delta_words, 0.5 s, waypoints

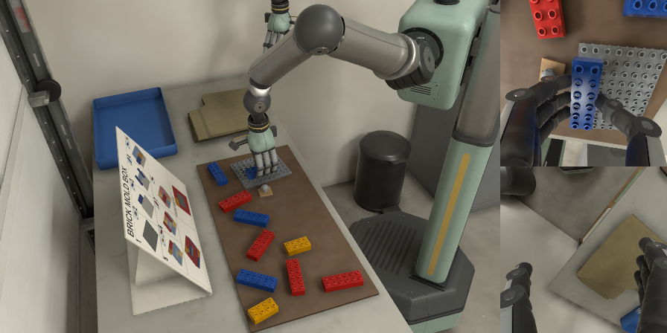R 69 705 1486, 0 100 0, -52 0 -85, 126, tips 0 -75 145, 23 74 147, 0 74 147, -23 74 147. L -14 872 1054, 1 100 -1, -41 1 91, 25, tips 0 22 144, 23 -21 146, 0 -21 146, -23 -21 146. Base. Camera 938, -4 64 77, 100 6 0

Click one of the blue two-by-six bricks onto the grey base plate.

R right 0 tipaway 0 L right 16 down 16 away 12 tipnear 1 ccw 1 tipright 1 close 14t500468483i500518493m500519493r500518493 B500500500
